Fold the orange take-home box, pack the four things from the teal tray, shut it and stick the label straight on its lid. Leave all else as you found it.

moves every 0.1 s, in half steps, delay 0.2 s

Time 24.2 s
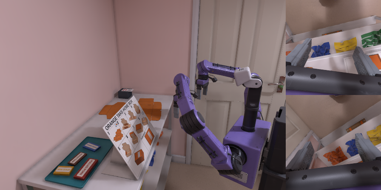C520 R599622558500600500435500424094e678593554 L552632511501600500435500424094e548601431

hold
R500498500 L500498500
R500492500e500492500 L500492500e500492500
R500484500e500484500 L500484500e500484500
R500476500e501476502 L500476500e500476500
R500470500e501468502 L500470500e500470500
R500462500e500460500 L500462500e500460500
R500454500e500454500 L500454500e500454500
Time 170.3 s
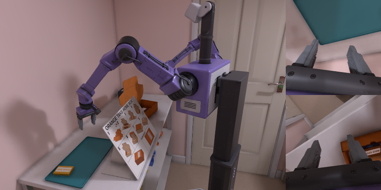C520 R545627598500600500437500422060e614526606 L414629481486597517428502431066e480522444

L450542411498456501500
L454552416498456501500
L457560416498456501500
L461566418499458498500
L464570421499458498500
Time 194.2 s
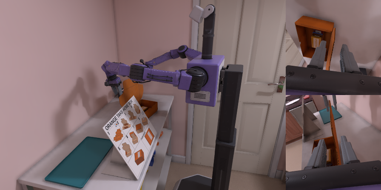C520 R485601632454531417414509550034e584553652 L450615569522595520414509551034e489557492

R485510472 L507530505
R493504483 L506518503
R498502492
hold
hold
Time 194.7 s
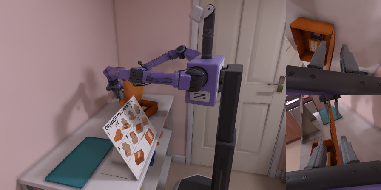C520 R481603625455531417414509550034e581553650 L451623571522595520414509551034e489562493

R500498500500502500486 L500500500501500502486
hold
hold
hold
R500500500500500500480 L500500500500500500480
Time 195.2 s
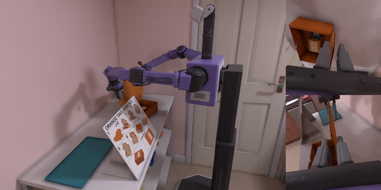C520 R481603625454531417414509551020e581553650 L451623571521595521414508551020e489562492

hold
hold
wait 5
R499502498 L497502499
hold
hold
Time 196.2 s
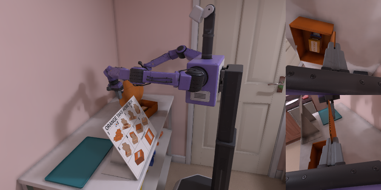C520 R481603625454531417414509551002e581553650 L451623571522595521414508551002e489562492

R503502496507500514500
R508502494515500528500
R511502492522500538500
R511502490522498538500 L499502498
R509504491522498538500e537506519
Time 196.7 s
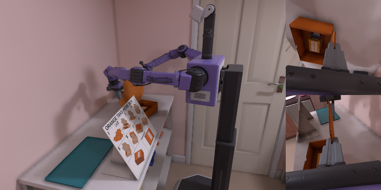C520 R482603624450531419414496551002e583552651 L451623571522595521414508551002e489562493

R509506491523498540500
R510506493523500540500
R510508493523500540500 L498502501
R510508493523500540500
R510510493523498540500
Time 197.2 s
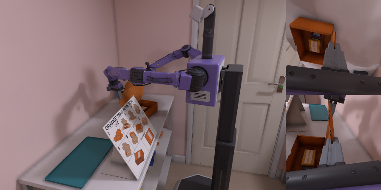C520 R485604623441529425421461547002e592552655 L451623571521595521414508551002e489562492

R508510494523498540500
R509510495522498538500
R509512495522498538500
R508512494523498540500 L500502500501500497500
R507514496523498540500
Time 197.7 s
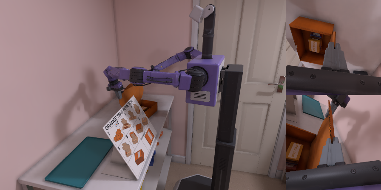C520 R487606621433523430438431537002e599557659 L451623571521596521414508551002e489562492

R507514496522498538500
R505514497522498538500
R505514497522498538500
R505514497522498538500
R504516498522498538500
